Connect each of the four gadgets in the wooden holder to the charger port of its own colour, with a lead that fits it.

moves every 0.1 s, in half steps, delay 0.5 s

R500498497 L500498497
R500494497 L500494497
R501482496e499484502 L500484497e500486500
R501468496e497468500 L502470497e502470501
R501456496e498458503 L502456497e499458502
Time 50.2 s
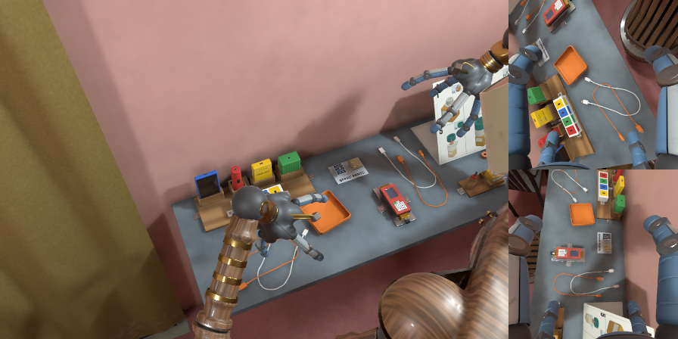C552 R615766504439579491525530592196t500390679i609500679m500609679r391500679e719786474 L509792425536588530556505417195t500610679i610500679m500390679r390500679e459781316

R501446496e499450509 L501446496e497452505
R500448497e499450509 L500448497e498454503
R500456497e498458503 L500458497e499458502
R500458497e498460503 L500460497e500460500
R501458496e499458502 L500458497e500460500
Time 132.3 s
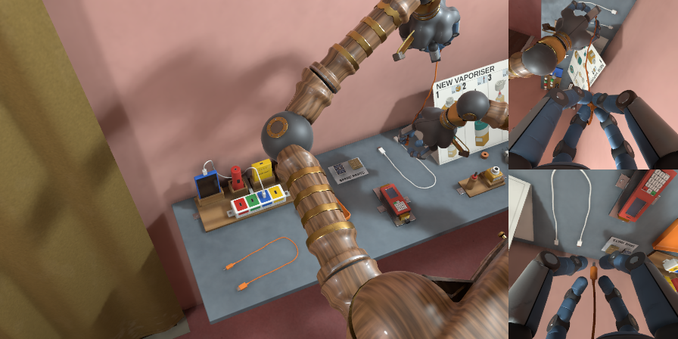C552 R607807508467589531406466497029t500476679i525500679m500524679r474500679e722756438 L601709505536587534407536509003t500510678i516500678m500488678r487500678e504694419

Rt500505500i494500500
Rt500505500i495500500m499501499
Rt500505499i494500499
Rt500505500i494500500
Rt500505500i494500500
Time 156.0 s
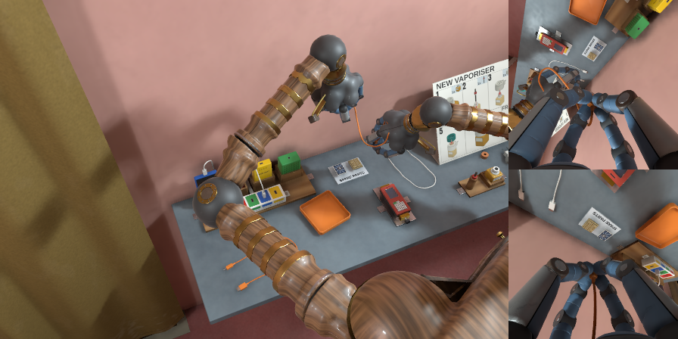C552 R576802505462585537409472469005t500487677i513500678m501512677r488500678e705757454 L542750492521594529404525487003t500510678i516500678m500488678r487500678e467718396

R447486485505488493500 L407566477495490507500e476530457
R447486485505486493500 L411570477495492507500e480530459
R446486487503486492500 L416574481495492507500e485530463
R446486487503486492500 L424576484497492505500e490532466
R448488488503488492500 L436572487498494503500e495532472
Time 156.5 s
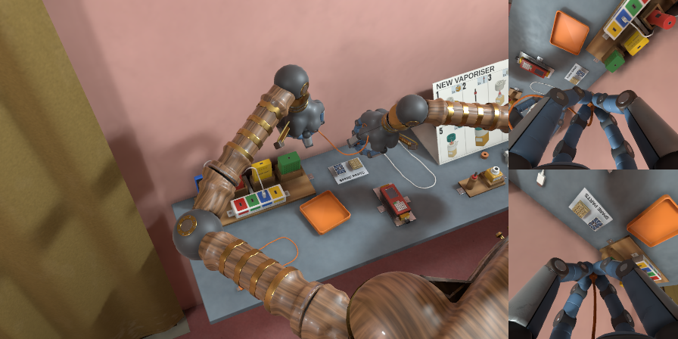C552 R560798502465587535412482456005t500487677i513500678m501512677r488500678e688750468 L514771485513596525405519477003t500510678i516500678m500488678r487500678e454729379

R450488487503488492500m498475483 L451568490498496503500e499530480
R455488488502488494500 L456566494e503528485
R459488489503490495500 L465566495500498503500e505528489
R465490490503490495500 L466566496500498503500e507528493
R471490492502492497500 L470568498e509528494
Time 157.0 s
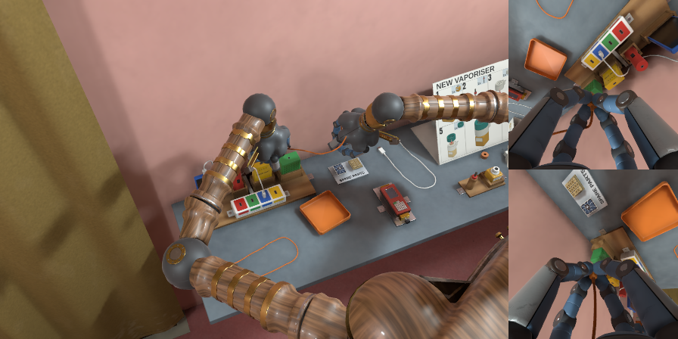C552 R545795499467588533417490445005t500487677i513500678m501512677r488500678e672743476 L491792481507597522406514470003t500510678i516500678m500488678r487500678e450738368

R476492493501494498500 L473568501502498501500
R481494492501494498500m499472480r530500478 L478560500
R487496494501496498500 L486546500
R494496498501498498500 L491526499
L498510499
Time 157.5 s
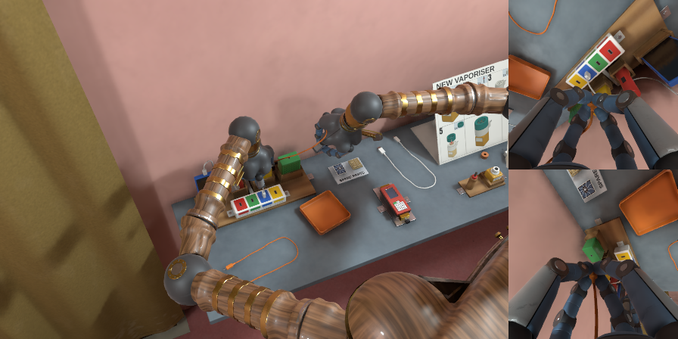C552 R534793497469589532422496437005t500487677i513500678m501512677r488500678e661739480 L481809481505598522406512468003t500510678i516500678m500488678r487500678e450744364

R501498498
hold
hold
hold
hold
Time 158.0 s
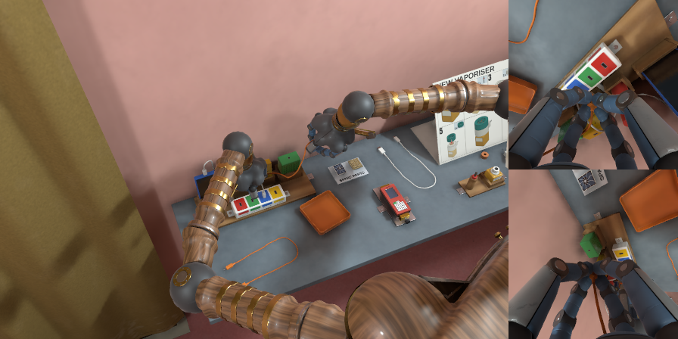C552 R530792496470590532424498435005t500487677i513500678m501512677r488500678e655737481 L476823481505597522406512467003t500510678i516500678m500488678r487500678e452751363

R503498500
L503498500
hold
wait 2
L501514496498498499500
L500528493498496496500
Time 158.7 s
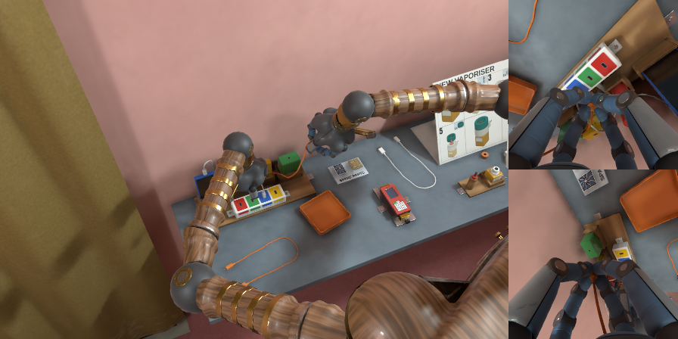C552 R530792496470590532424498435005t500487677i513500678m501512677r488500678e656737481 L477823481505597522406512467003t500510678i516500678m500488678r487500678e452751363

L500538493498496496500
L499538494500496497500
L501532496501496498500e508510503
L501520496e505504506
L500510497
L501508498
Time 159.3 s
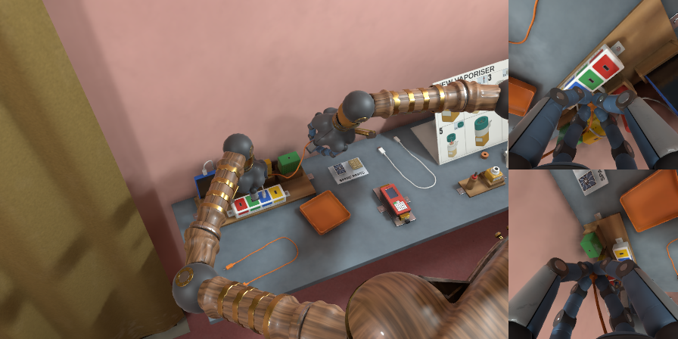C552 R530792496469590532424497435005t500487677i513500678m501512677r488500678e656737481 L477826481506598521407513466003t500510678i516500678m500488678r487500678e454753363

hold
hold
hold
hold
L502500497
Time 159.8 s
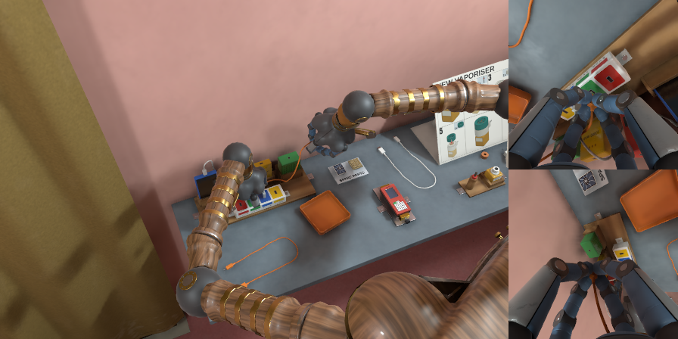C552 R530792496469590532424498435005t500487677i513500678m501512677r488500678e656737481 L477834480507597521408514463003t500510678i516500678m500488678r487500678e455756362

L502504497
L501506498
L501508498
L500510497
R501500498 L500512497
L500514497
L500516497
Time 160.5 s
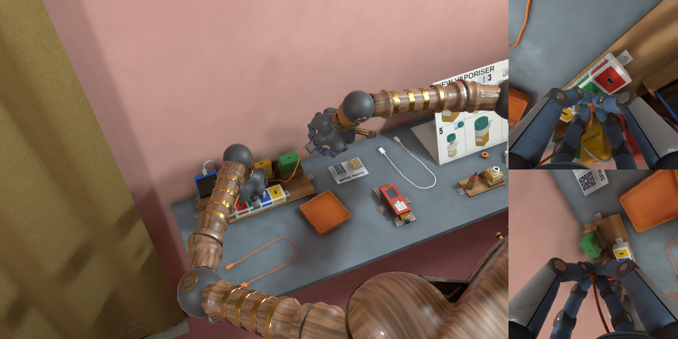C552 R530792496469590532424497435005t500487677i513500678m501512677r488500678e656737481 L477835480507597521408514463003t500510678i516500678m500488678r487500678e455756362

L500518497
L501520496
L500522497
L501522496
L501524496
